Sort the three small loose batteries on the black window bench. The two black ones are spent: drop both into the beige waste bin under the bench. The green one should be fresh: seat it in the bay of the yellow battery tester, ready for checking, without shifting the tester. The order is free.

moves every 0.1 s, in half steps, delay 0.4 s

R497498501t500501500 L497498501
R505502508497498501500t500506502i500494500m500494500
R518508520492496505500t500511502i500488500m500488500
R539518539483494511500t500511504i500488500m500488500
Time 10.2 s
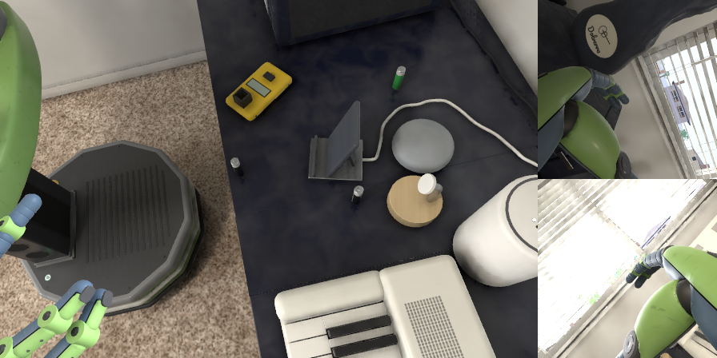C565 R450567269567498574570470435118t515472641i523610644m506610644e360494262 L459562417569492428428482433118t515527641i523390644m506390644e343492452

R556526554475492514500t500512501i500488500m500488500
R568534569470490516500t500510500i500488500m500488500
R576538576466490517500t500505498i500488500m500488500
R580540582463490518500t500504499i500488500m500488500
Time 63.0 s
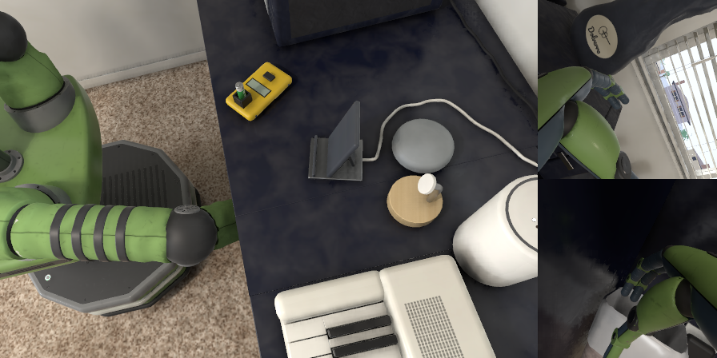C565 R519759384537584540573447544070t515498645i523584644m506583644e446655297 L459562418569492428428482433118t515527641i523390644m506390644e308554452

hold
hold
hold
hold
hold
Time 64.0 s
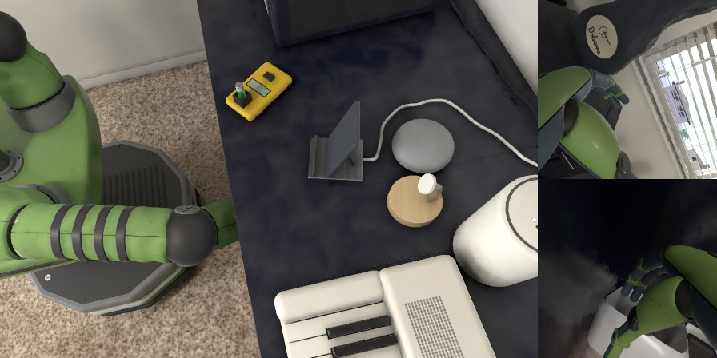C565 R519760384536584540573447544070t515498645i523584644m506583644e446656297 L459562418569492428428482433118t515527641i523390644m506390644e308554452

done
